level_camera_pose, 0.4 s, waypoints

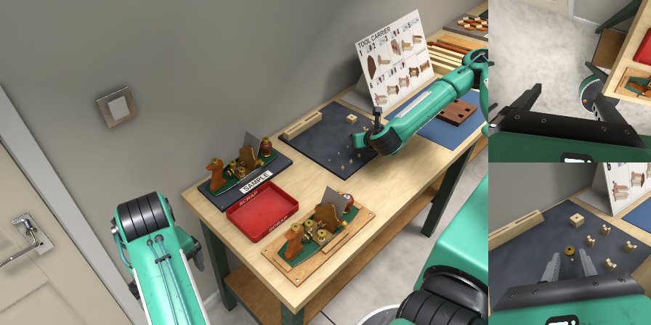R 338 849 1000, -14 56 82, 99 0 17, 38. L -188 634 337, 0 100 0, 72 0 70, 110. Base. Camera 894, -6 69 73, 100 9 0
R584712500486556582599500517038 L453658334500600500572500570110 B500500500

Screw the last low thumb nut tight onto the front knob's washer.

R583716506486556582599499517038
